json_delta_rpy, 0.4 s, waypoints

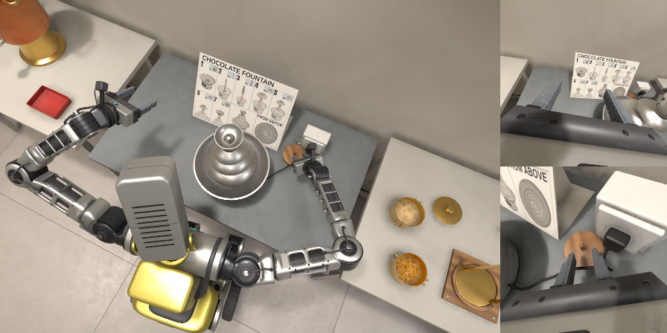R 546 -292 69, 56 37 -74, 58 -82 3, 30. L 435 247 420, 85 -24 -47, -27 -96 0, 78. Base. Camera 4 -233 1263, 34 10 -93, 30 -95 1

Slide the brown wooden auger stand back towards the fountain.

{"right": {"position": {"x": 13.5, "y": 10.0, "z": -18.7}, "rotation": {"roll": 1.1, "pitch": 0.9, "yaw": -0.4}}, "left": {"position": {"x": 0.0, "y": -0.1, "z": 0.1}}}
